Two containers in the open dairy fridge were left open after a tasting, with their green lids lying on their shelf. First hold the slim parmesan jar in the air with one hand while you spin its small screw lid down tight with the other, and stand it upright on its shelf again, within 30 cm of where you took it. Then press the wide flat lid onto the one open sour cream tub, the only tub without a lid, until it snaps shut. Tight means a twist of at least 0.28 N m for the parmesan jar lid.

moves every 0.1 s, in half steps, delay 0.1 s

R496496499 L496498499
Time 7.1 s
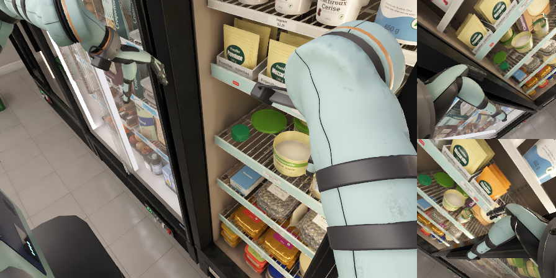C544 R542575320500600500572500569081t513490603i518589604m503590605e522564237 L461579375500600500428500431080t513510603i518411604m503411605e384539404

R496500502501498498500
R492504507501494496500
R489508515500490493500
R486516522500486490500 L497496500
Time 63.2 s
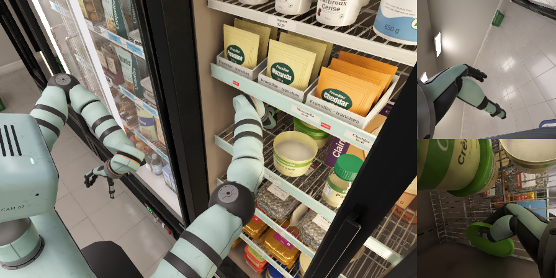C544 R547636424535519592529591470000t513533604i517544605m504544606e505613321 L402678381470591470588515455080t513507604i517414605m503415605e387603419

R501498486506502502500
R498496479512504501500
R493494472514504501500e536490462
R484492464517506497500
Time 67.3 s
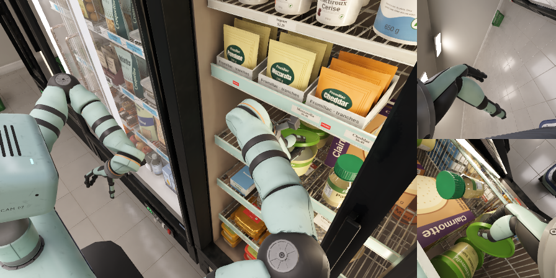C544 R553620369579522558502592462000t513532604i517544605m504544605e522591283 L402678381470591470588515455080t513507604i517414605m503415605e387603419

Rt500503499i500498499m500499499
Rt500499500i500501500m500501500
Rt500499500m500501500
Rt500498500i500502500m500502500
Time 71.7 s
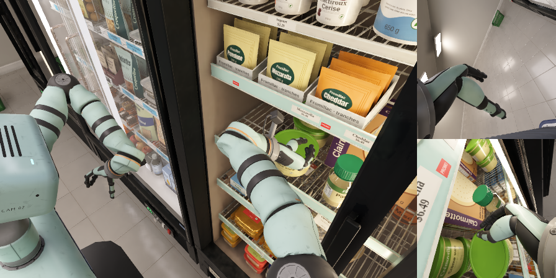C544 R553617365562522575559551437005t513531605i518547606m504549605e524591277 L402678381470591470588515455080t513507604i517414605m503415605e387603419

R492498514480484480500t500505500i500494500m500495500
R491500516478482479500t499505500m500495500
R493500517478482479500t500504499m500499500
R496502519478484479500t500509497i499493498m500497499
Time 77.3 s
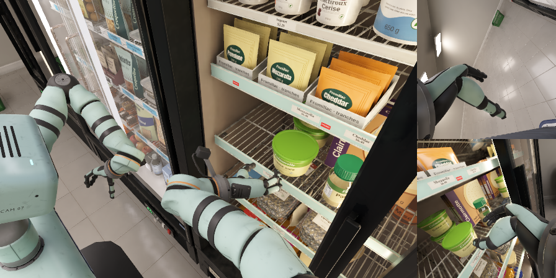C544 R525619346549534581586499449043t512511604i518567606m504567605e521584266 L402678381470591470588515455080t513507604i517414605m503415605e387603419

R493498492
hold
hold
hold
hold
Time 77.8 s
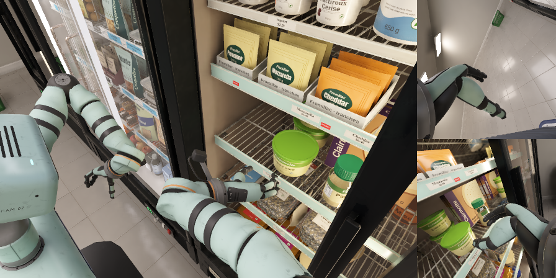C544 R524619345549534580586499448044t512511604i518567606m504567605e520583266 L402678381470591470588515455080t513507604i517414605m503415605e387603419

hold
hold
hold
hold
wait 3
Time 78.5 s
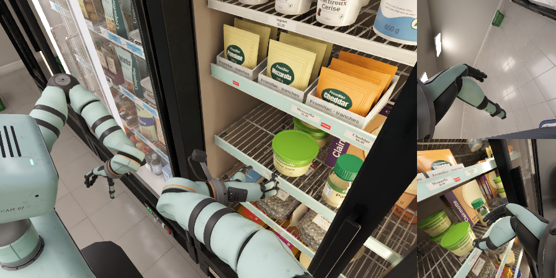C544 R524619345549534580586499448044t512511604i518567606m504567605e520583266 L402678381470591470588515455080t513507604i517414605m503415605e387603419

hold
hold
hold
hold
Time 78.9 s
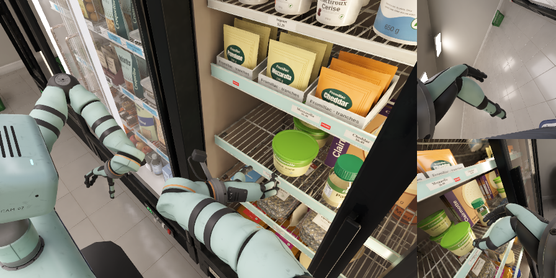C544 R524619345549534580586499448044t512511604i518567606m504567605e520583266 L402678381470591470588515455080t513507604i517414605m503415605e387603419

done
